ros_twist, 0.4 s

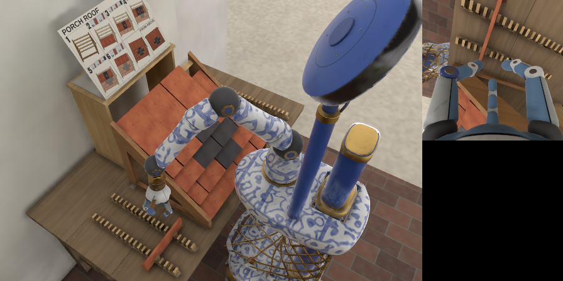R 388 379 914, -4 13 -99, 98 -16 -6, 40, tips 0 -28 147, 24 14 147, -24 14 147. Base. Camera -151 847 2173, 34 -53 -78, -85 -53 -1

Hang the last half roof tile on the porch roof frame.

twist: {linear: {x: -0.047, y: 0.160, z: -0.153}, angular: {x: -0.27, y: -0.08, z: 0.28}}
gripper: {position: 0.040}
thumb: {thumb_x: 0.000, thumb_y: 0.000, thumb_z: 0.000}
index: {index_x: 0.000, index_y: 0.000, index_z: 0.000}
middle: {middle_x: 0.000, middle_y: 0.000, middle_z: 0.000}
cmd_vel: {linear: {x: 0.000, y: 0.000}, angular: {z: 0.000}}
